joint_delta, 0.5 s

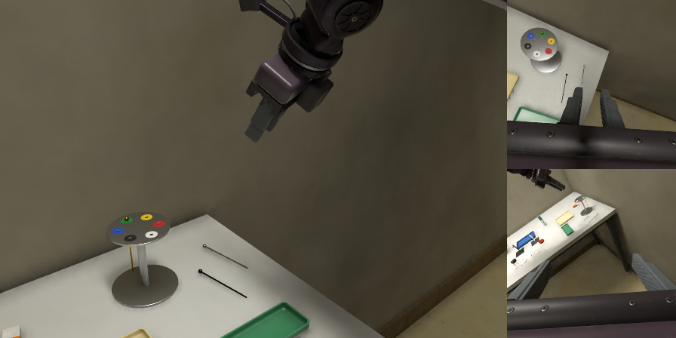R joints 32 58 -8 131 -64 19 -83, 418 -73 286, 22 89 -40, 88 -35 -32, 110. L joints 38 105 -22 108 -70 4 -51, 481 501 255, 56 7 -82, 35 -92 16, 24. Torso joints 657. Camera 0 838 460, 75 -51 -42, -56 -83 0

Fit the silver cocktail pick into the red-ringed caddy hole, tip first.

R498501503501500502501500 L171478815411462499473500
